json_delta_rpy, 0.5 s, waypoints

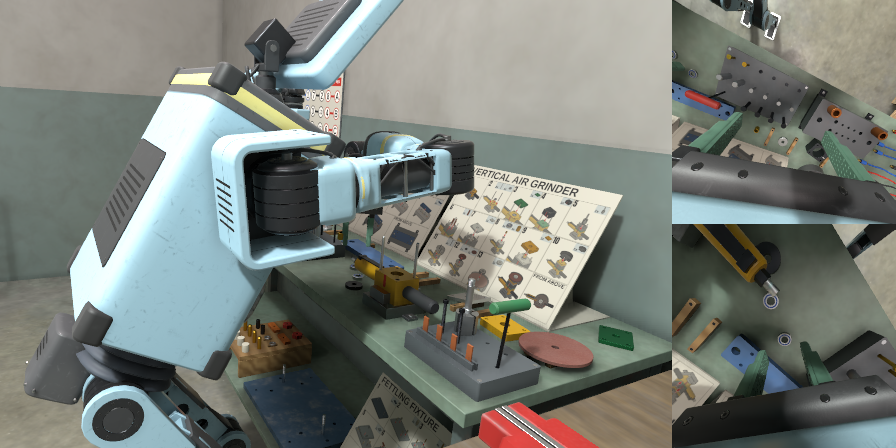R 409 97 75, 1 0 -100, -87 50 -1, 45. L 345 386 256, 0 0 -100, -21 98 0, 110. Base. Camera -225 -911 407, 48 84 -24, 88 -48 7

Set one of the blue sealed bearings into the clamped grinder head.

{"right": {"position": {"x": 1.1, "y": 1.2, "z": -66.0}, "rotation": {"roll": -0.5, "pitch": 0.0, "yaw": 0.0}}, "left": {"position": {"x": 0.2, "y": 0.0, "z": -0.1}}, "base": {"forward": -0.1, "left": 0.2, "turn_left": 0.0}}
